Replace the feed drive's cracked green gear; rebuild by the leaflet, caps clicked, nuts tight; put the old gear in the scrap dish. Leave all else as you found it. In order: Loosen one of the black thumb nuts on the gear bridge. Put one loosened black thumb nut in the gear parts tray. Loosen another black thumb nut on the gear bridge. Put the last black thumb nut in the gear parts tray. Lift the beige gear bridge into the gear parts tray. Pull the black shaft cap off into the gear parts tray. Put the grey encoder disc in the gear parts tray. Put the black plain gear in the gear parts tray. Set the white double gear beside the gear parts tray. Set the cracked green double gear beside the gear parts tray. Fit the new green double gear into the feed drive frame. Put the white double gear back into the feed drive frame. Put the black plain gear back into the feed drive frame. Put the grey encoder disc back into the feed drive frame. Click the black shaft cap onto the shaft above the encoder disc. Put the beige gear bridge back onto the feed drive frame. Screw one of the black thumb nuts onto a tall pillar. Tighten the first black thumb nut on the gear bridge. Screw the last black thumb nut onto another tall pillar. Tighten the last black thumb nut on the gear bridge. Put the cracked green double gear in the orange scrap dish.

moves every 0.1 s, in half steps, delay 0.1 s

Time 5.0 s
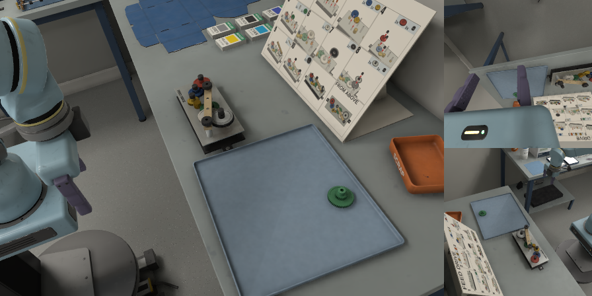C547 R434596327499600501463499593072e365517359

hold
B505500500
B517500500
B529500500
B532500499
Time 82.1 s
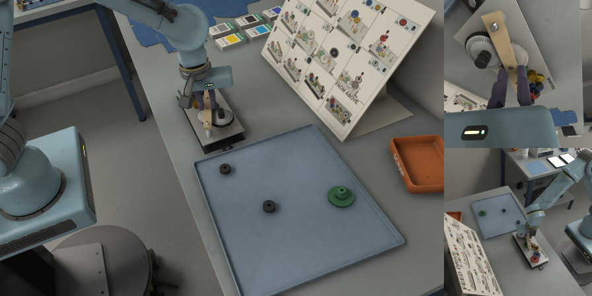C547 R474632400501600500400501497017e415531373

hold
R500490500
R500476500
R501458498
R504450495
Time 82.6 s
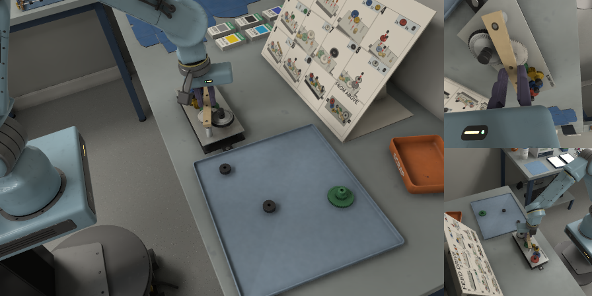C547 R474627400501600500400501497017e413529372

R516458487
R531476479
R552490461
R569498447e545528472
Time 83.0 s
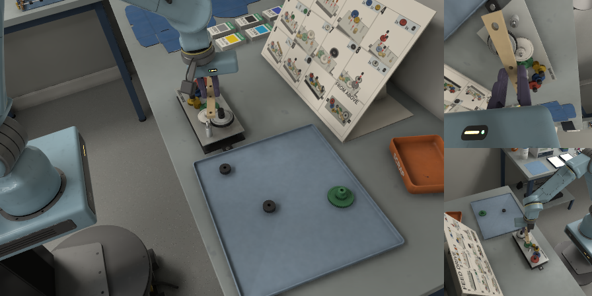C547 R480621395501600500400501497017e414530370

R581502439
R584500436
R590500432500500500500
R589504432
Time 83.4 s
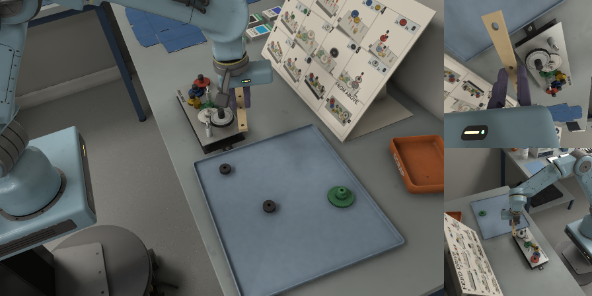C547 R499621382500600500400500497017e426539364

R588510433
R587520435
R577538442
R565554450
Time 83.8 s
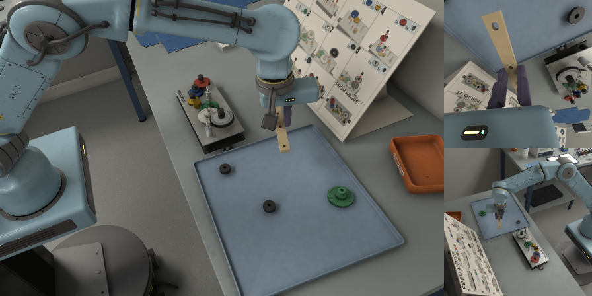C547 R517625368500600500400500497017e439552359

R546566465
R528574480
R515566491
R505556498
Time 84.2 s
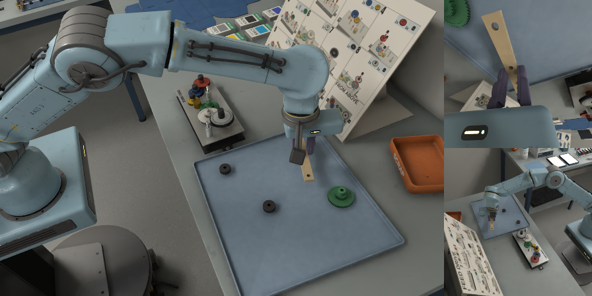C547 R524638363500600500400500497017e446562356

R499540502
R497524501
hold
R500502500
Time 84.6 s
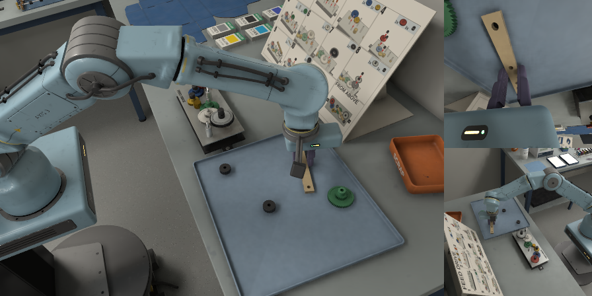C547 R524645363500600500400500497017e448565356

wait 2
R496502500500500500510
R494502499500500500508
hold
R500496500
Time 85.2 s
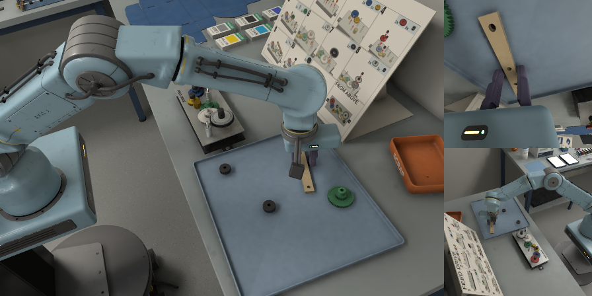C547 R523646363500600500400500497025e448565356

R499488502
R499476502
R497458503
R491440505500500500497
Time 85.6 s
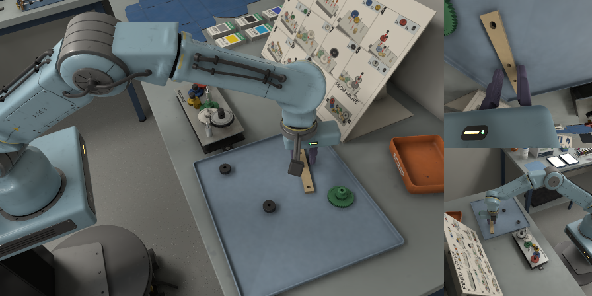C547 R523642363500600500400500497025e446563356

R478428515
R462426527
R442434543
R427448553
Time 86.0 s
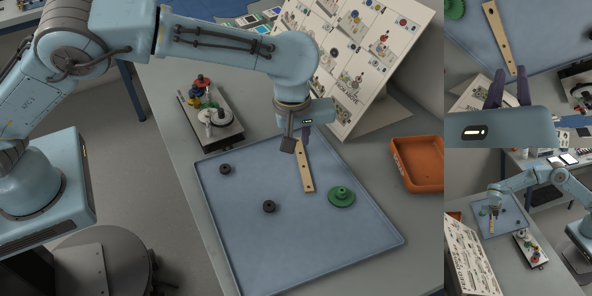C547 R517627367501600500400501497022e438550359

R418470558
R413486560
R413496560
R415500561
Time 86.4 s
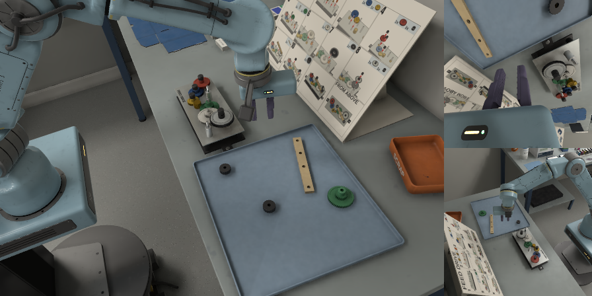C547 R501621378501600500400501497022e427540362

R424502554
R437504545
R458508532
R473512521
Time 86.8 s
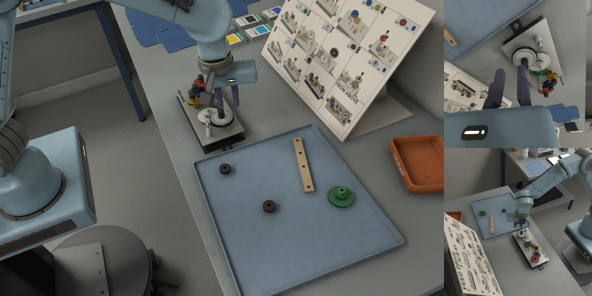C547 R484622390501600500400501497022e416531368

R488510508
hold
R500500500
hold
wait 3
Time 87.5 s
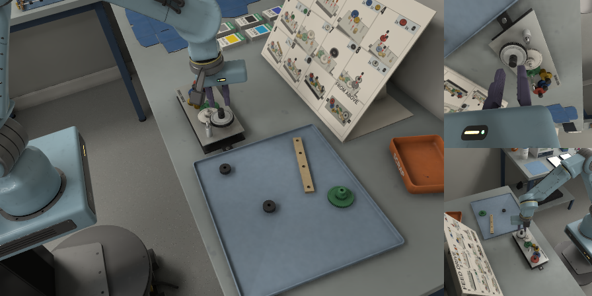C547 R481624392500600500400500497022e415531368

R499506502
R499512502499500502500
R499520502
R500524500
R500522500
